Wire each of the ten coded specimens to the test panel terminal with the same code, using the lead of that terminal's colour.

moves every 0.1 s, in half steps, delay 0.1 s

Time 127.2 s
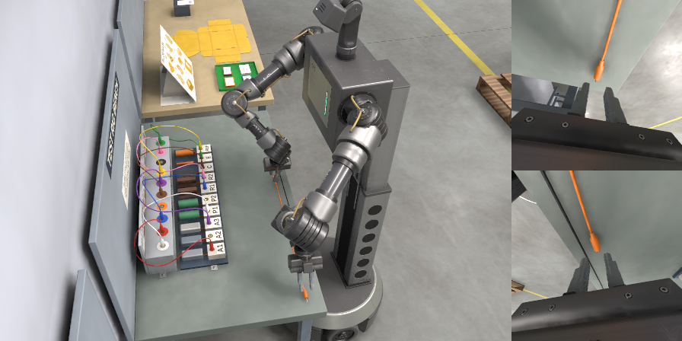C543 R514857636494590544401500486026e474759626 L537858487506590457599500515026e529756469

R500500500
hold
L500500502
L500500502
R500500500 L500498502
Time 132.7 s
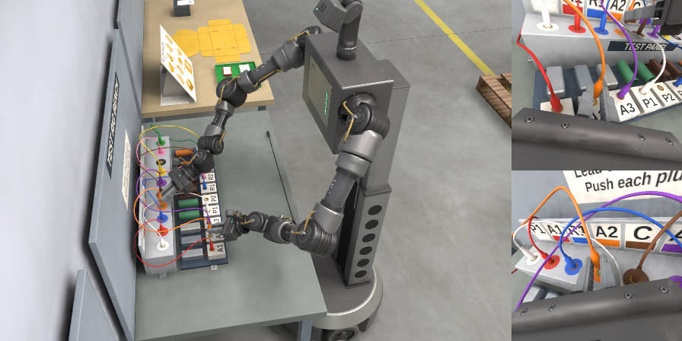C543 R400834576424544451446500584012e470771663 L448849549413544524526500597012e540787487

hold
hold
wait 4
R500508500500500502500 L500506498
R498514500 L500512498498500500500
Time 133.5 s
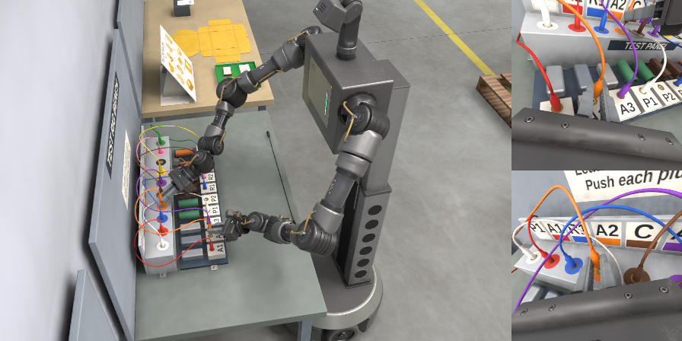C543 R400834575425544451446500584012e470771663 L449849549413544524526500597012e540788487

R500518500 L500516500
R500514502 L500514500
R500518502 L501516502
R498522500 L501522502500500498500
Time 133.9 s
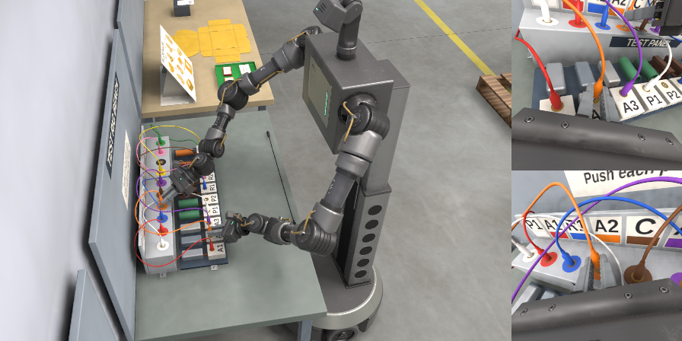C543 R400837575424543451446500584012e472773661 L448852549413544523526501597012e540788489

R500532500503500497500 L500536500499500494500
R498540500506500493500 L498540500498500491500e489504514
R498542500506500491500 L498540500496500491500
R498542500506500491500 L498540500496500489500
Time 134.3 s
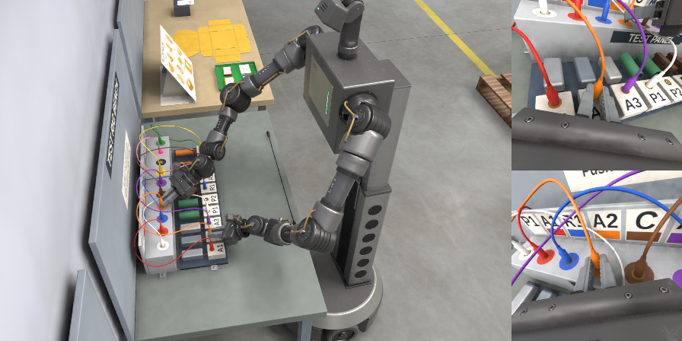C543 R400840575424543451446500584012e473775658 L448855549413544523526500597012e539790491

L498542500
L498540500
R500528500506498493500 L499530498496502491500
R500516500503498497500 L500518498497502493500
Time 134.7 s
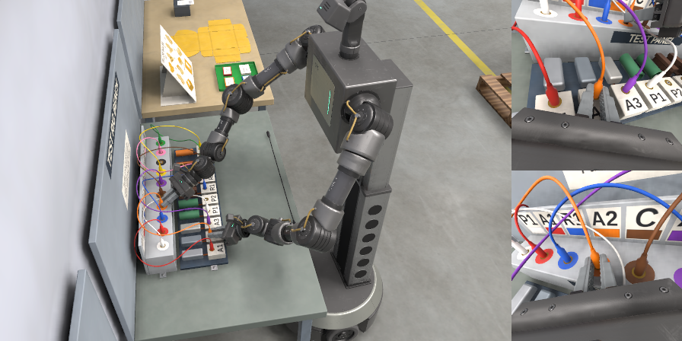C543 R400841575424543452446500584012e474775656 L448855549413544523525500597012e539790491

R500508500 L500510498497502495500
R500502500502498499500 L500504498499500498500
R500498500500500500500 L500502498
L500500498
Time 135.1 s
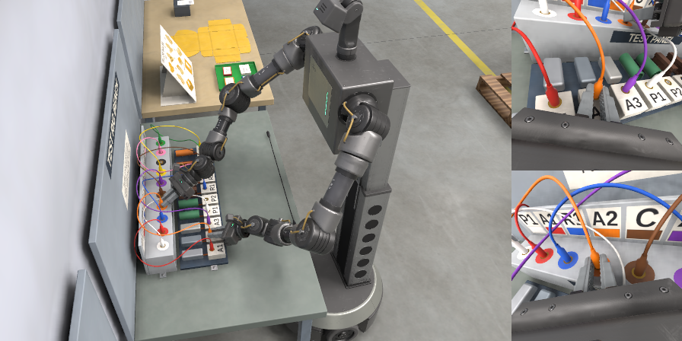C543 R400841575424544451446500584012e473775659 L448855549413544523526500597012e540790490

hold
hold
hold
R500498500500500500514 L500500498500500500514
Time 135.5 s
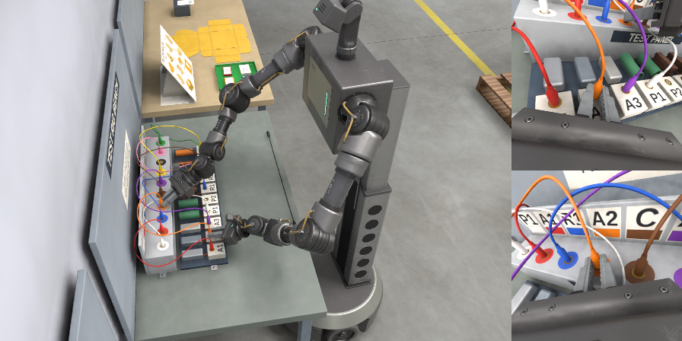C543 R400841575424544451446500584012e473775659 L448855549414545523526500597012e540789490

hold
hold
hold
R505498503 L504498501
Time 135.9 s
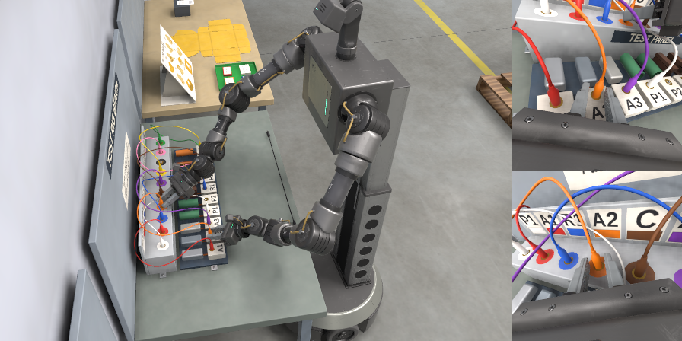C543 R400840575424544451446500584026e473775659 L448855549414545523526500597026e540789490

R521484517e488486534 L515492499
R541466534502498500500 L528484494499502498500
R563446556505494495500 L543470492496508491500
R577436574510488486500 L553456494494514482500
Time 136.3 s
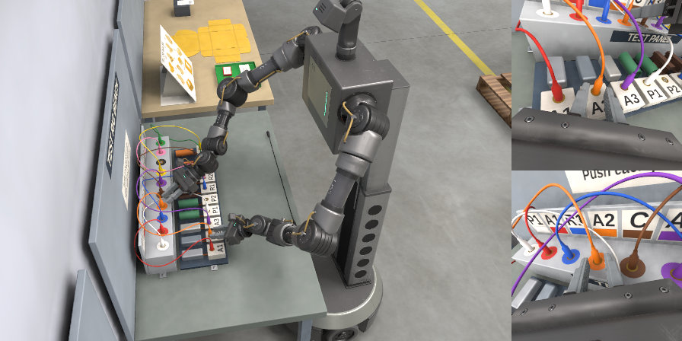C543 R405836580425544451445499584026e471772666 L452853548414546524527500596026e541788488

R586440590513484480500 L558450497493520478500
R590454597518480477500 L559452502491522475500
R593468604520476476500e500422621 L562458506490524473500
R592478608522474474500 L568462510486526472500
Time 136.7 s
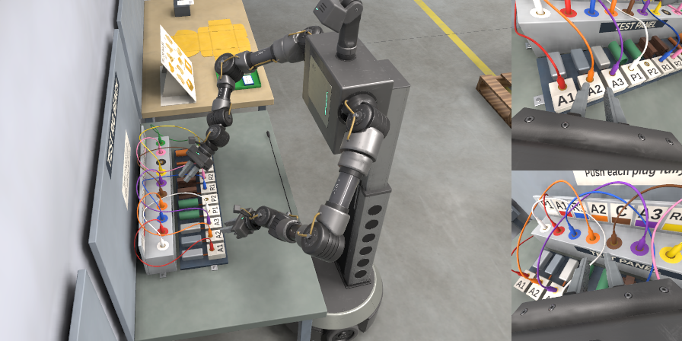C543 R423825598437559449436499577026e468760692 L464844548426560531539500592026e543777475

R593488612527472473500 L571468513484528472500
R592494614529470474500 L572472515482528471500e462434479
R592500614531470474500 L574480517483528469500
R588506613533470475500 L572486517480528471500
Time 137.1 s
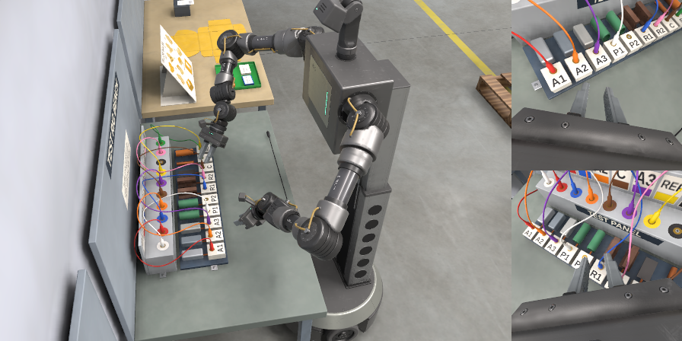C543 R442822621459577451422499563026e470745712 L478837550446576536556501583026e539764468

R586508615535470475500 L572492517478530472500
R582510614534470477500e518448537 L572494519475530474500
R583514612536470480500 L572498519473528473500
R579516611537470482500 L570500518473528475500
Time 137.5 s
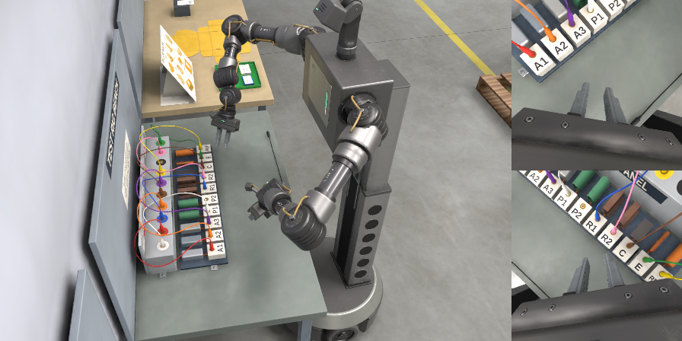C543 R459824643481591464411499545026e475734724 L493835554468589532572501570026e527755470

R579520611539470484500 L567504520473528475500
R578520613540470487500 L569508520471528477500e404476594
R578524615540470489500 L569512520470528479500
R577528617540472489500 L571516521469530482500
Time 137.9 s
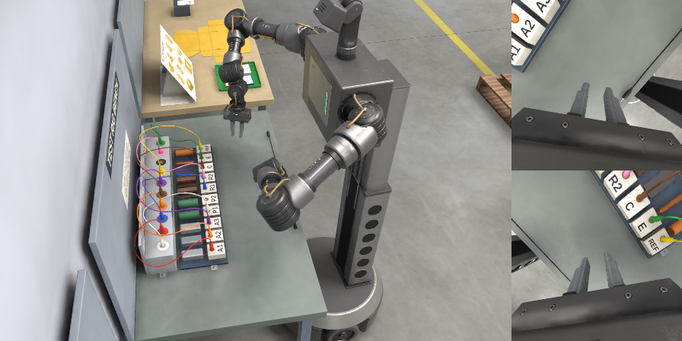C543 R475828666495599487403499526026e478729728 L507836558488598518584500554026e510750484

R579532617541472491500 L571520523469528484500e419490641
R581536620540472495500e511534507 L570524525467528484500e427492662
R578542621540472497500 L564530523466528486500e443496672
R577548619537474499500 L560538524470526489500e470516661
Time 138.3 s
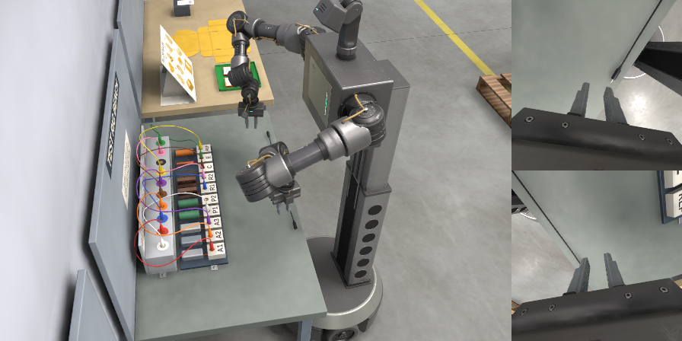C543 R491834689500599513400499506026e480732731 L521841563501600498593500536026e494749511

R572556612535476500500 L551548520471524491500e491534642
R565562598531478501500 L540556515475520494500
R552568574526482502500 L524554512479518495500
R536568549520488503500e521572489 L511548507484514496500
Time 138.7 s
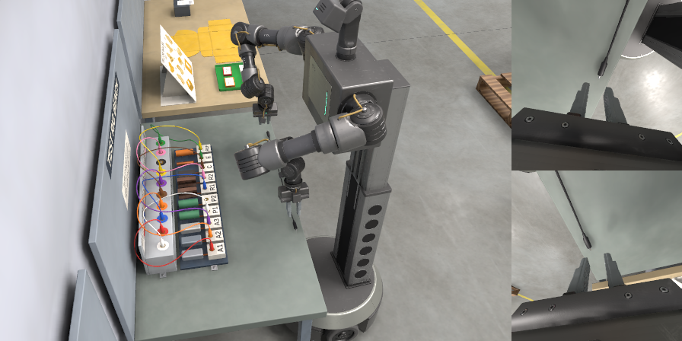C543 R505846711496593535401500489026e484744732 L531851567504598479598501521026e492755539

R519558525514494501500e516562485 L504538501488510497500
R508542510508498502500 L500526500492506498500
R502524500504500501500
hold
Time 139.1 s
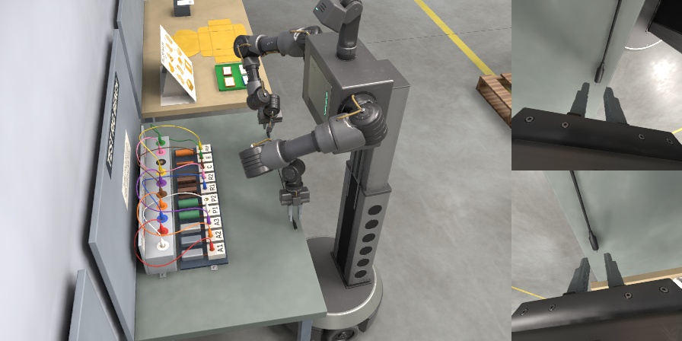C543 R508857716493590543401499485026e487756728 L532858567504595471599500515026e495762548

hold
R500498498
R500502498 L500504500
R500516500e511510507 L502516500
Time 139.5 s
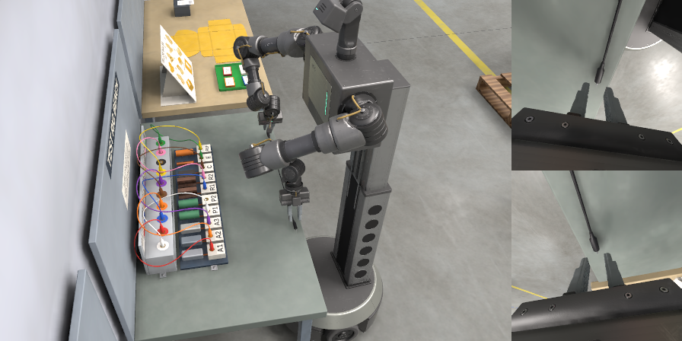C543 R509857716493590544401500485026e486757728 L532858567504596471599500514026e495762548

R500530502500498500500e522518511 L502532500
R500536502e520518511 L502538500500498500500
R500536502 L502536500
R500530500 L501530502502498500500
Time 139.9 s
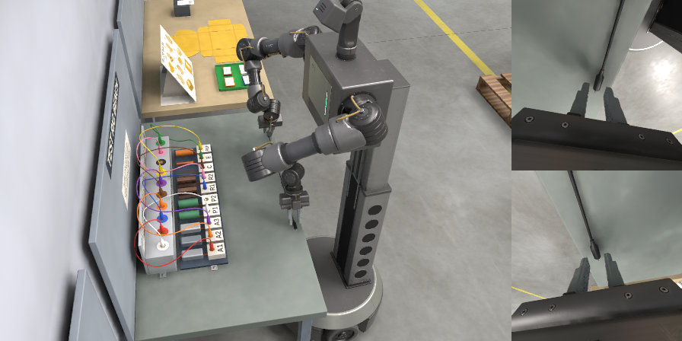C543 R508863716493590544401500484026e489760729 L532864567505595471599500515026e497765548

R500522500498498500474e515510508 L502522500502500500474
R498512500e515506508 L500512500
hold
L500500500
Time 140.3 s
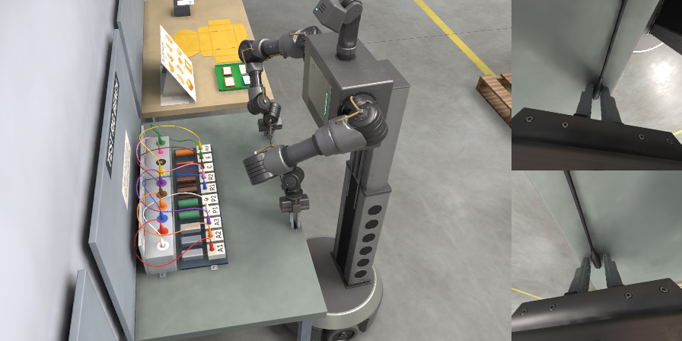C543 R508868716493590543401500483016e492762729 L532868568505596471599500515013e498769547

hold
hold
R500494498 L500496500
R500472492500502500500 L499478506502498500500
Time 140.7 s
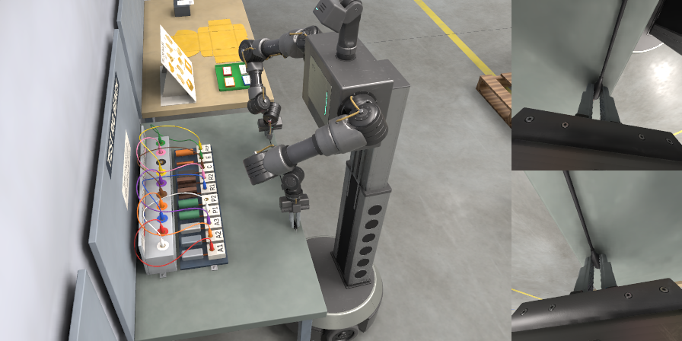C543 R508867716493590543401500483012e492762730 L532868568505596471599500515012e498769547

R498444483496504499500 L497458512506496501500
R488414471484510498500 L493434521516492504500
R478394462472514496500 L488420526525488506500
R464390452464518496500 L481412528533486508500
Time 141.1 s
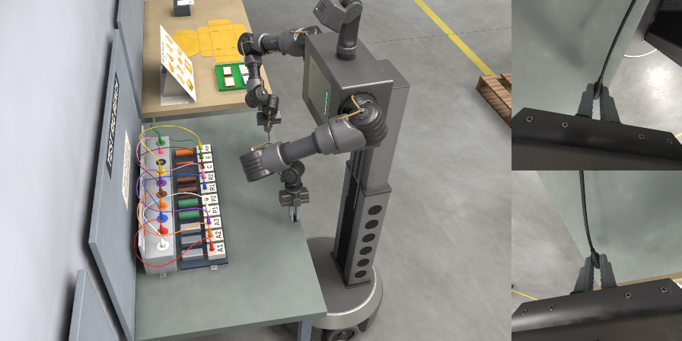C543 R507855712495593536401499488012e491756733 L531858571504598479598501519012e496764546

R453396448460520497500 L475414529535484508500
R445410446457520500500 L466424529537482509500
R439418446457520500500 L460432530538482511500
R435428446456520502500 L454438528538482513500
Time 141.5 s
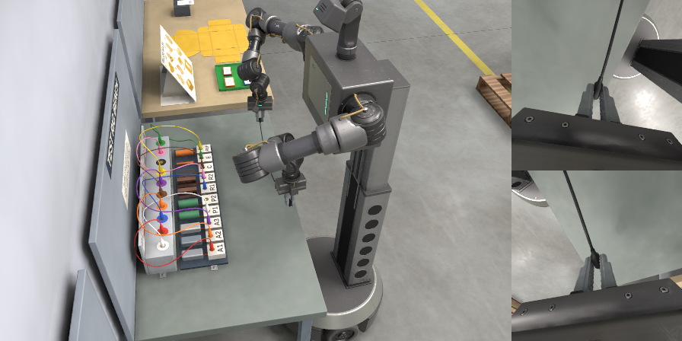C543 R497835702500600510400499502012e500736747 L525841577499600503595500531012e491751532

R432436447458522504500 L452444528536482513500
R430444447457522506500 L447450526536482515500
R428448448457522506500 L445454526537484517500
R426454448459520509500 L443460526537484519500e547520398
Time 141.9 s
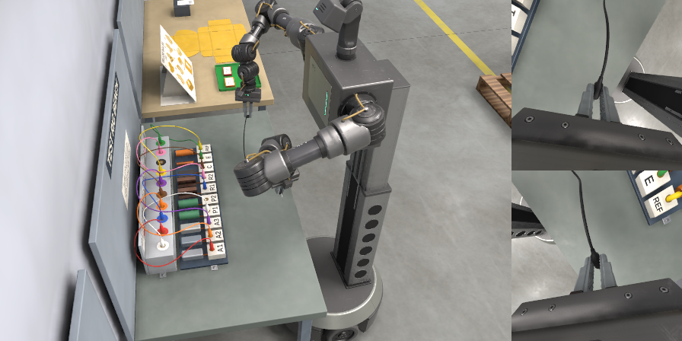C543 R483822691496598480402500517012e510728753 L515830582487595527591500542012e493746514

R424458449458520511500 L439464523537482519500
R424462449460522511500 L435470522535482518500
R419464450460522513500 L433472521534482520500
R418468448462522514500 L431476523534482522500
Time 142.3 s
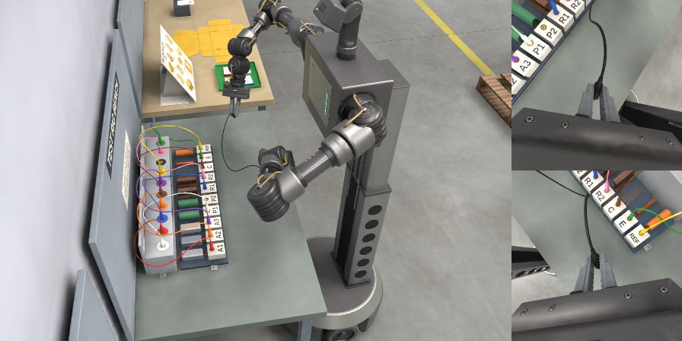C543 R468813681485588455405500532012e514726755 L502823587471583547585500553012e504752495

R416472447461524516500 L427480522533480524500
R414476447463524518500 L424484519531480526500
R408478447464524520500e471520485 L420488518531480526500
R404482446467526519500e458522478 L416492517530480528500
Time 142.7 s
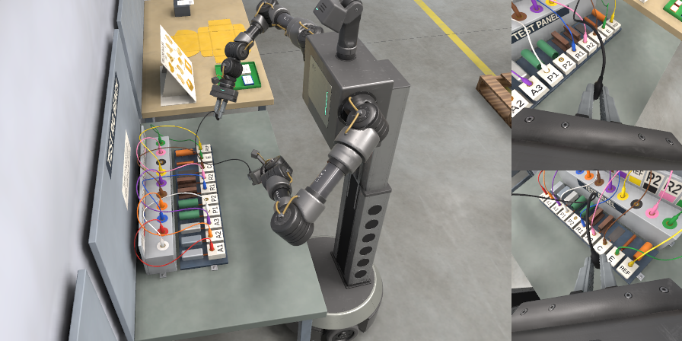C543 R450808670467571438412500547012e512728754 L487819591451566558577500564012e521768484

R398486443466528521500 L411498518530478530500
R391492439468528521500 L406506517528476529500e543574543
R383498438473528520500 L402514516526476529500e526566557
R379506439484530515500 L402526516521476525500e511556568
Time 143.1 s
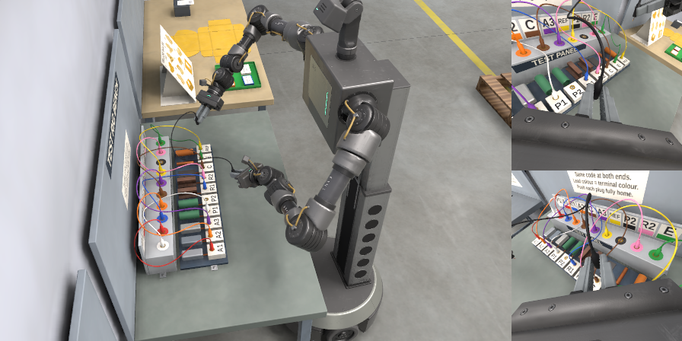C543 R429804659447550432421500562012e502734748 L469819594432543560566500575012e532783488

R379516439492530506500 L406538515514478520500
R382532441498528501500 L415552513507478512500
R388550445500526500500 L425564513503480505500
R408574454502522499500 L441574513502482500500
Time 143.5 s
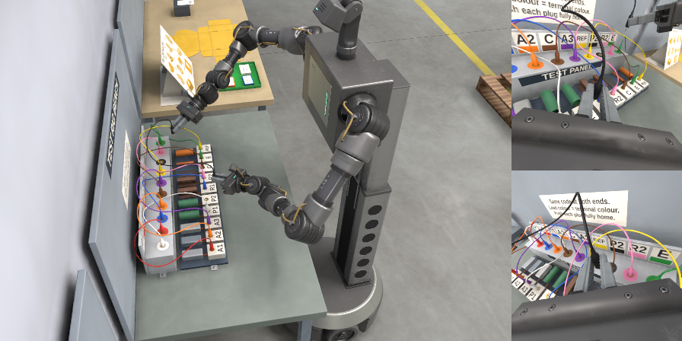C543 R404808647432543441434500575012e486745733 L450827596419529551553500585012e533793502

R431590463502520499500e456564407 L458582513500484500500
R460596478502516499500e475562424 L475578511500488500500
R482588488500512500500e489558440 L488566509
R497572495 L496550507
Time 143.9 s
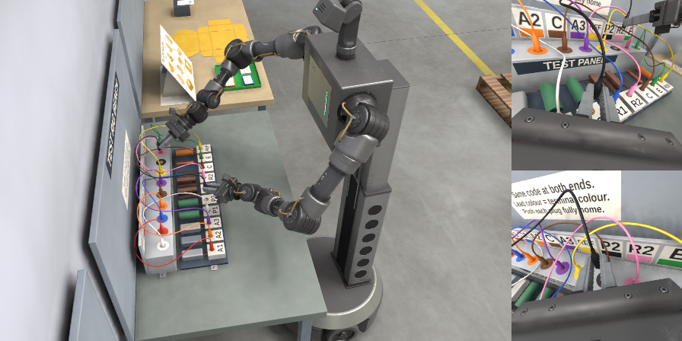C543 R391825641426544449444500583012e477757716 L441842598414529543545500589012e532798517

R503550497 L501534504
R502526499 L501518502
hold
R502502500
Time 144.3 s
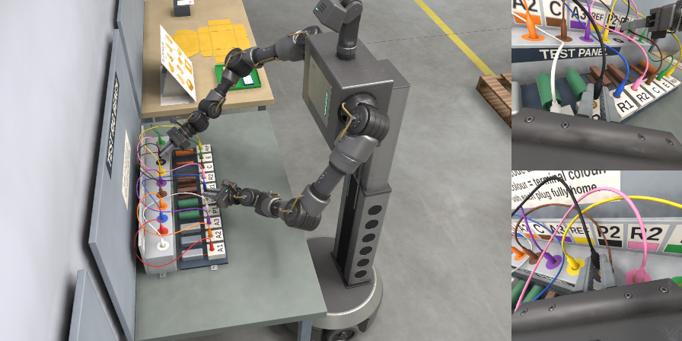C543 R391833640425543450445500584012e478764710 L441849598414529543545500589012e533800523

L502500500500498500500
hold
R500500500
L500500500
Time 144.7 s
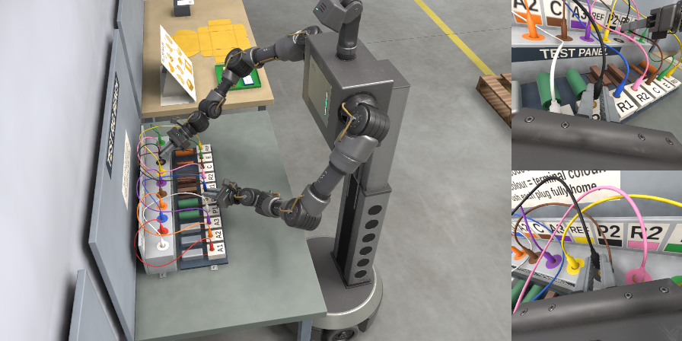C543 R391834640425543451445500584012e478764710 L441849598414529542544500590012e533801523

R498504501500502502500 L498504501502502500500
R495508505 L498508501501502502500
R497512503500502502500 L498510500
R500512502 L500512500
R502514499 L500514500
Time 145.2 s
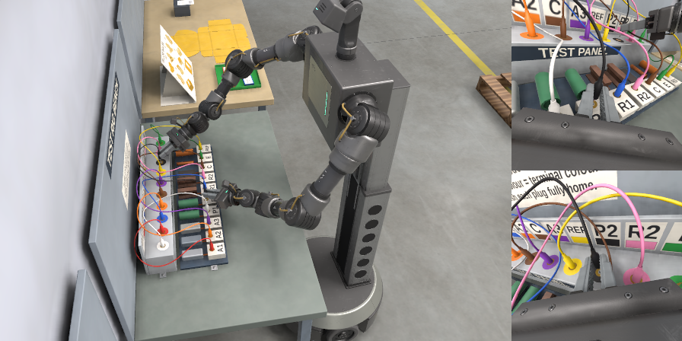C543 R390835641424543451446500584012e478766709 L441850599414528543545500589012e533801524

R500514500 L500514500
R500516500 L500516500
R498520500 L500522500
R498532500503500497500 L498532501499500498500
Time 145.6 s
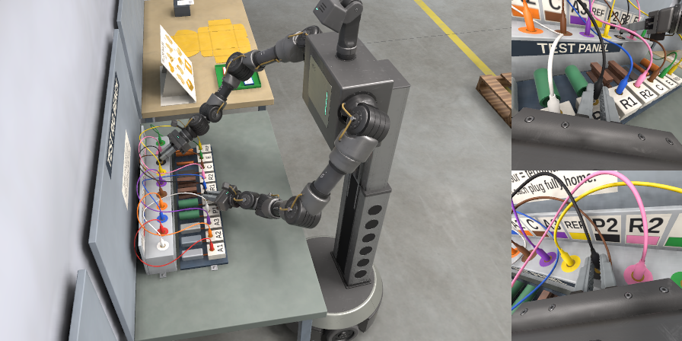C543 R390838641424542451446500584012e478768707 L441853599414527543545500590012e533801526

R498542500506500493500 L498540501496500493500
R498542500506500491500 L498540501496500489500
R498546500507500489500 L498538501496500489500
R497540497 L498540501
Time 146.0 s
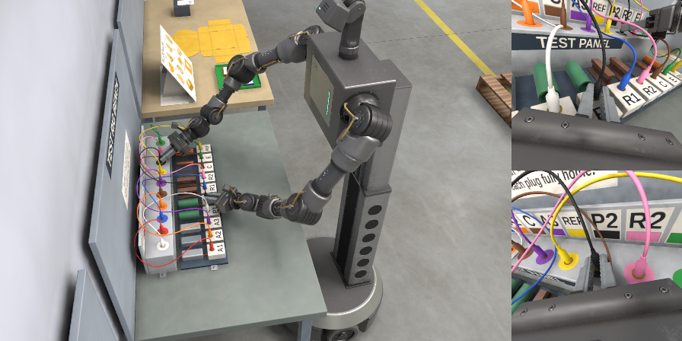C543 R390841641423543452447499585012e478770704 L441855599414527542544500590012e533802530

R499538498 L498538501
R498528500502498492500 L498528501496502493500
R498516500501498496500 L498516500497502495500
R500508500500498498500 L498508500499502498500
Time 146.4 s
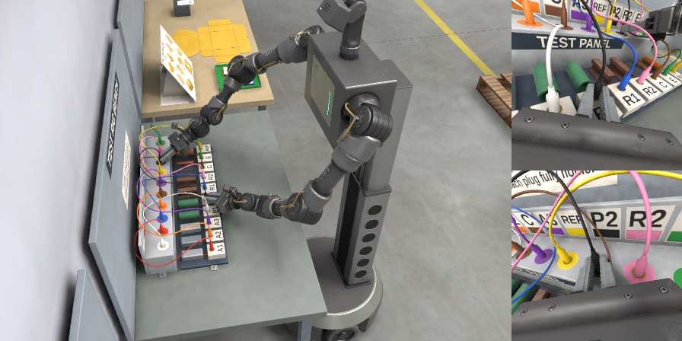C543 R390841641423543452447499585012e478770704 L441855599414527542544500590012e533802530

R500502500500500500500 L500502500
R500500500 L500500500500500500500
R500498500 L500498500
hold
